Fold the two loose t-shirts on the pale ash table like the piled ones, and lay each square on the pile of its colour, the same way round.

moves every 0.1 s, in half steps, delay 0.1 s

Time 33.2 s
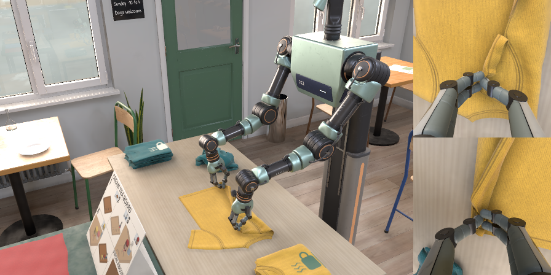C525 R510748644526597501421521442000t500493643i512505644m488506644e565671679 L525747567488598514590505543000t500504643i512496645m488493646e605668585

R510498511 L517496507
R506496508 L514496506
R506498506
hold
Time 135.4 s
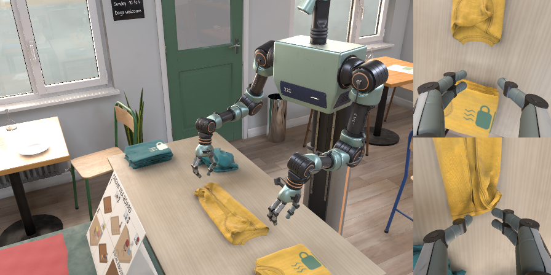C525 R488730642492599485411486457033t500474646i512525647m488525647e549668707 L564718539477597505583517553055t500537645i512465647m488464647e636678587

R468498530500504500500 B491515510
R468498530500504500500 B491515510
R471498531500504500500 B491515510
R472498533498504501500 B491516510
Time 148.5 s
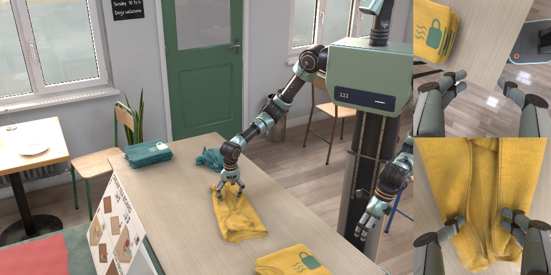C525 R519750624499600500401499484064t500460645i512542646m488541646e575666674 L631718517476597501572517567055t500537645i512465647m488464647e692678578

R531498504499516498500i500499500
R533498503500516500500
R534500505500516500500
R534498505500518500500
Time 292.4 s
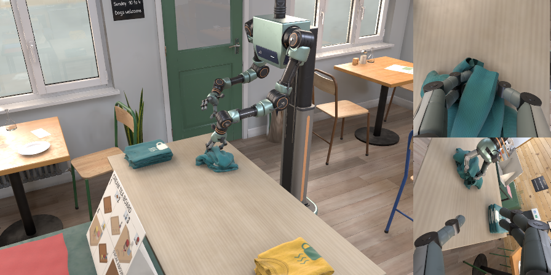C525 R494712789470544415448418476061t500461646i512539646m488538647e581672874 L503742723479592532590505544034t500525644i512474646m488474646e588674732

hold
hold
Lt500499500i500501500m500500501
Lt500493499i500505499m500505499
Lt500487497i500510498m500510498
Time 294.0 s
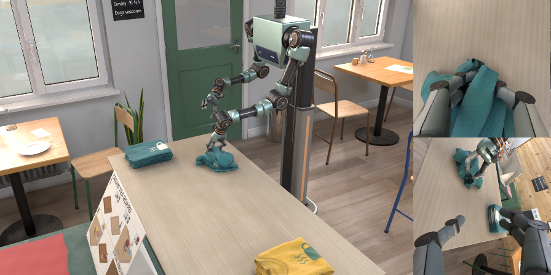C525 R494712789470544415448418476061t500461646i512539646m488538647e581672874 L502742723479592532590505544014t500515644i512485645m488484646e588674732

Lt500485493i500513496m500513495
Lt500484492i500513495m500514494
Lt500484492i500513495m500514494
hold
Lt500484492m500514494
Li500513494
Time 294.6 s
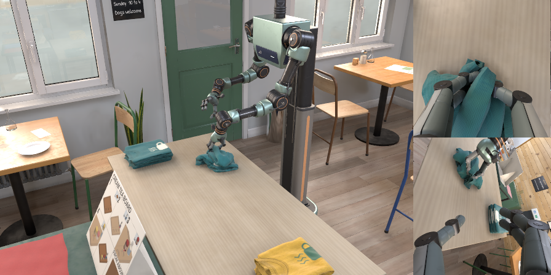C525 R494712789470544415448418476061t500461646i512539646m488538647e581672874 L502742723479592532590505544003t500509642i512490645m488489645e588674732

hold
Lt500484492
hold
hold
Li500514494m500515494
hold
hold
Lt500483491
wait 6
R503502494499498494500 L504488500
R503504485501496488500 L504478500
R502506478501494484500 L504472500
R503508476499494480500 L503468501
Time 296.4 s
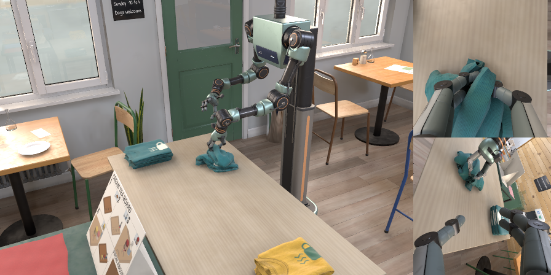C525 R494713787475546414443422475061t500461646i512539646m488538647e579674871 L503739723479592532590505544003t500509642i512490645m488489645e589674733

R506512472499494478500 L504464503
R505512470499492476500 L504462503
R506512468498492474500 L506458503
R506512468499492473500 L506456503503500501500
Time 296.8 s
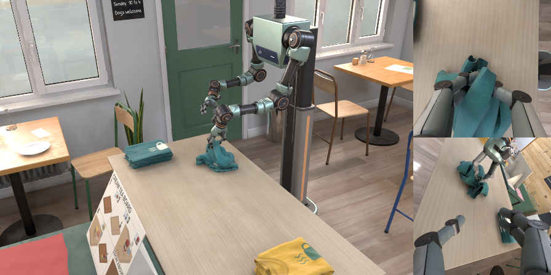C525 R495716781486547413433431473061t500461646i512539646m488538647e576676866 L503733723479592532590505544003t500509642i512490645m488488645e589675734

R505514466499492473500 L507456505505502504500
R505514466499492473500 L508458507505502504500
R506514465498490471500 L509456509505502504500
R505514466500490470500 L510454511506502503500
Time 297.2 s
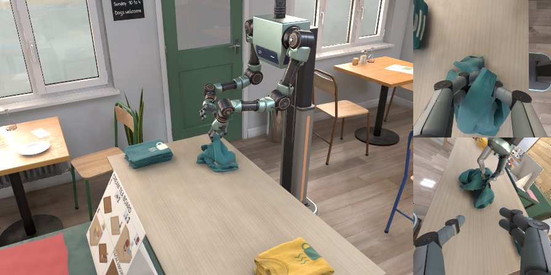C525 R496720773503548412422446468061t500461646i512539646m488538647e567678855 L504723725477591535590506543003t500509642i512490645m488489645e592675735

R505514466498492471500 L510456511507502505500
R506514468499492473500 L508460511
R506512468500492475500 L509462513505500504500
R504510469499492476500 L509462513505502504500
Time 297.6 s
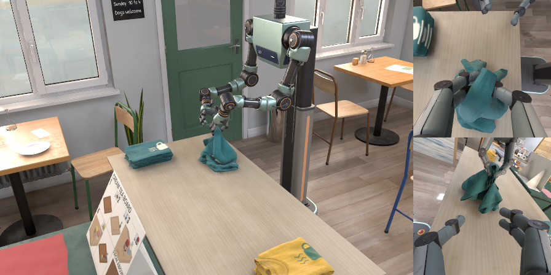C525 R497723766517545412414463464061t500461646i512539646m488538647e559678846 L506714727474589538590508543003t500509642i512490645m488489645e593676736

R504512473499492478500 L510464511505502504500
R503510476499494480500 L507468510505502504500
R504510478500494482500 L507472510504500503500
R504508482500496487500 L506478508503500501500
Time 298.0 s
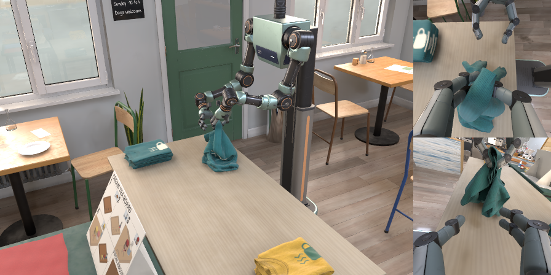C525 R498725761528541413412476460061t500461646i512539646m488538647e552677840 L507708729472587541590509542003t500509642i512490645m488489645e594676736

R503504489501498493500 L506484506503500501500
hold
hold
R501498502500500500500
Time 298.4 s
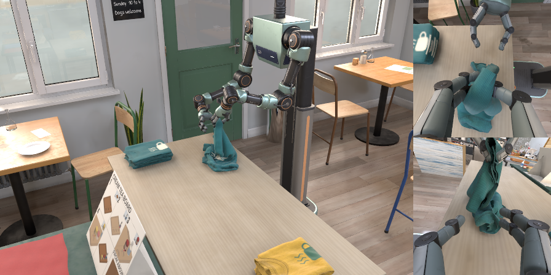C525 R498726759530540413411479459061t500461646i512539646m488538647e550676839 L508706730472586542590509542003t500509642i512490645m488489645e595676737

R501498502
hold
hold
hold
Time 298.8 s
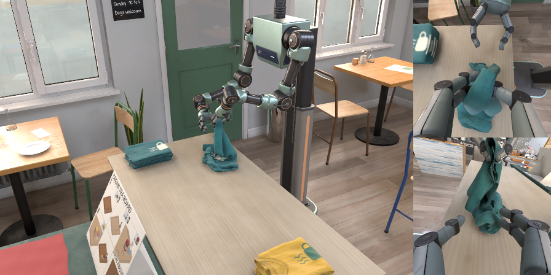C525 R498726759531540413411479459061t500461646i512539646m488538647e550676839 L508706730472586542590509542003t500509642i512490645m488489645e595676736

hold
hold
hold
hold
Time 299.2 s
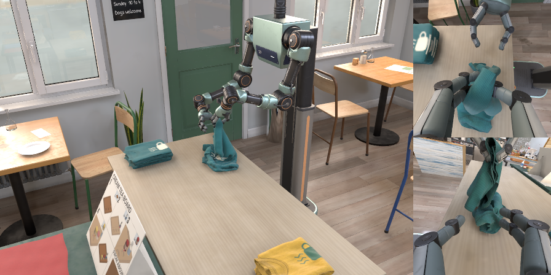C525 R498726759531540413411479459061t500461646i512539646m488538647e550676839 L508706730472586542590509542003t500509642i512490645m488489645e595676736

hold
hold
hold
hold
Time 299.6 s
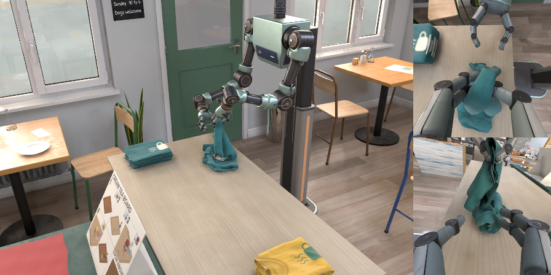C525 R498726759531540413411479459061t500461646i512539646m488538647e550676839 L508706730472586542590509542003t500509642i512490645m488489645e595676736

hold
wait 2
R495494498503500501500 L507490501501500502500
R489488497507500501500 L514482501
R484484495510502502500 L519474501500502504500
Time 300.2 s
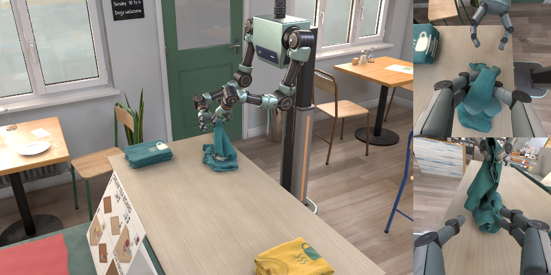C525 R497726759530541414411479459061t500461646i512539646m488538647e549676838 L508705730471586543590509542003t500509642i512490645m488489645e596676736

R479484495510502502500 L522470502500502504500
R477482494511502503500 L523468501500500504500
R474480493513502502500 L526466502502500504500
R474480493513502502500 L527464504503500505500
